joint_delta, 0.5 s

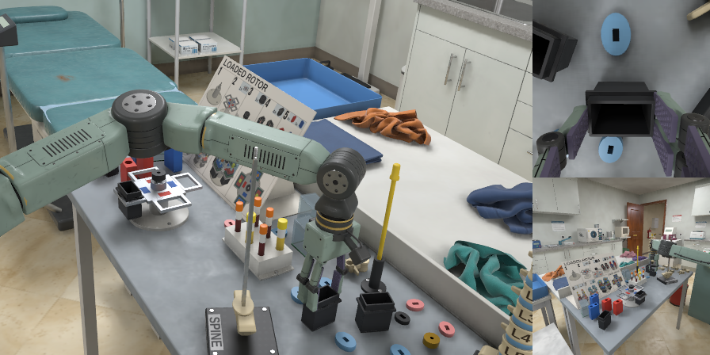R joints -24 103 97 76 76 87 32, 815 -149 75, 0 0 -100, -99 -13 0, 55. Torso joints 618. Base. Camera 249 -858 788, 45 75 -48, 88 -47 8

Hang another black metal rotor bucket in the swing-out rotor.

R500503498499498503501492
